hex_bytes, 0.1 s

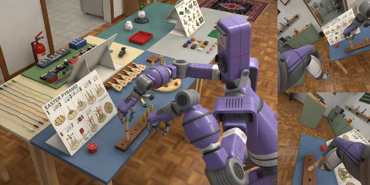R -65 1012 1169, -4 100 -2, -88 -5 -47, 15, tips 15 24 125, 15 65 126, 7 43 74, -10 40 66. L 75 825 886, 0 100 0, 97 0 -26, 24, tips 15 -19 124, 15 -75 126, 6 -43 74, -10 -40 66. Base. Camera 1167, 0 58 81, 100 0 0

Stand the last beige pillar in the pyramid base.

8057FD803800800800EC98008108008077E4801800800800800800800800800800800800800BF6800800800800800800800800800800800800800800800
